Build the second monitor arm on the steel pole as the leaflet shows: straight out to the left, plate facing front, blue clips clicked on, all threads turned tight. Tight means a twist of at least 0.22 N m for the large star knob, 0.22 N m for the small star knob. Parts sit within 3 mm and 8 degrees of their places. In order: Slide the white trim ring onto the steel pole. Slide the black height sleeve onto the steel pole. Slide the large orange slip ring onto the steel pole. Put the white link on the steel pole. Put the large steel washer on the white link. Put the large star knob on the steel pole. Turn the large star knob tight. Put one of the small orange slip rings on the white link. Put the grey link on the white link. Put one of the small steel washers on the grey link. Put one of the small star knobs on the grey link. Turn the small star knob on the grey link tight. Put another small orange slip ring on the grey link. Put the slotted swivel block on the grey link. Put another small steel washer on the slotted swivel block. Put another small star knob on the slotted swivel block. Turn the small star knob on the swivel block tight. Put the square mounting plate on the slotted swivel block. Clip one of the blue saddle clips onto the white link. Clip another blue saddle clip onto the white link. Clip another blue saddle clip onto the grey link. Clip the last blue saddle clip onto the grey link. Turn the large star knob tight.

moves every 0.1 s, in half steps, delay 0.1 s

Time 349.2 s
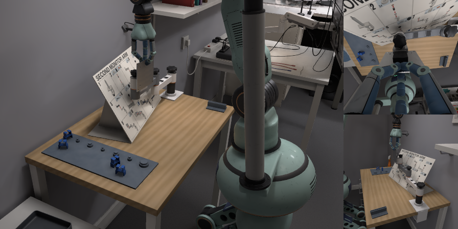C529 R478613560505600499589496545000t500494646i506503645m491506647e544529513

hold
R502500501
R502504501
R502508501
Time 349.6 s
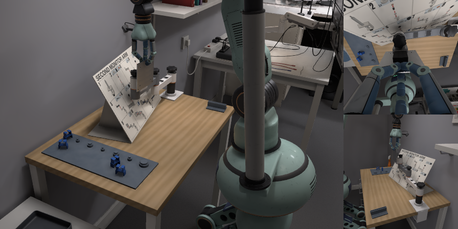C529 R478614560505600499589496545000t500494646i506503645m491506647e544529513

R500508500
R500508500
R500508500
hold
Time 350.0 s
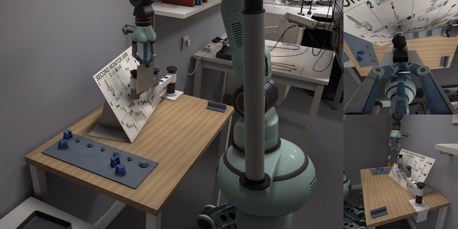C529 R478616560505600499589496545000t500494646i506503645m491506647e543529513

R501500498
hold
hold
hold
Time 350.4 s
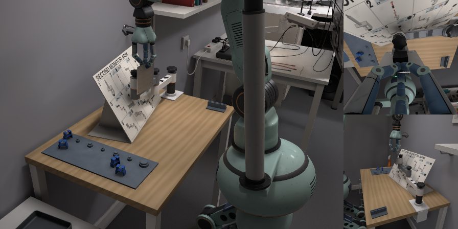C529 R478616560505600499589496545000t500494646i506503645m491506647e543529513

hold
R500506500
R499514502501502498500
R499518502
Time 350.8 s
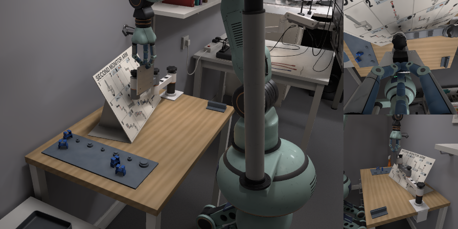C529 R478617560505600499589496545000t500494646i506503645m491506647e543529513

R498518499
R500516500
R500514500
R500512500
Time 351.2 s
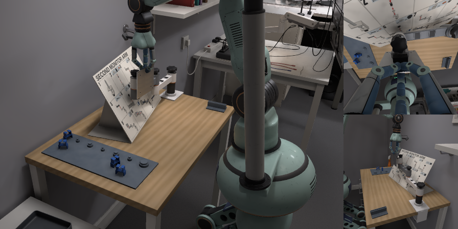C529 R478621560506600499590495544000t500494646i506503645m491506647e542530514

R500510500
hold
hold
R500500500
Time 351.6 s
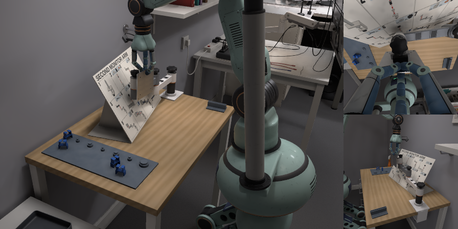C529 R478623560506600499590495544000t500494646i506503645m491506647e541530515

hold
R500502500t500508496i491495494m511493493
Rt500503499i497498498m504498498
R500500500t500499500i501501500m499501500
Rt500497500i503502500m497501500
Rt500495500i504502500m496502500
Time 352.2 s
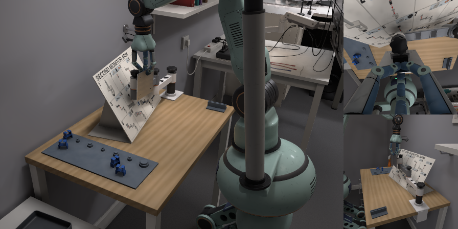C529 R478623560506600499590495544003t500492647i508504646m489507647e541530515

Rt500489500i508505500m491505499
Rt500490500i508505501m493504499
Rm496502500
hold
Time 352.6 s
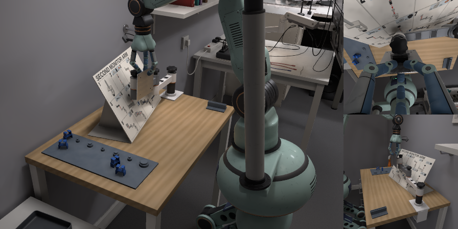C529 R478624560506600499590495544021t500482647i515508646m482511646e541530515

Rm501499500
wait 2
R498480499498488499500t500491500i508505500m492504500
R494458498498474501500
R483450493499454502500
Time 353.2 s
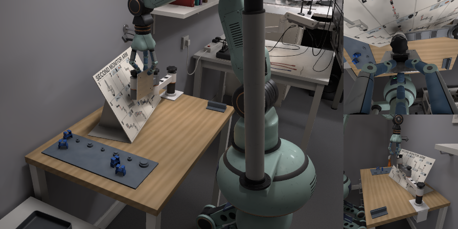C529 R478622560506600499588495548027t500478647i518510646m481511647e541530514

R470450489499434504500t500497500
R457458485497426503500
R448466485498424501500
R443476483499424502500
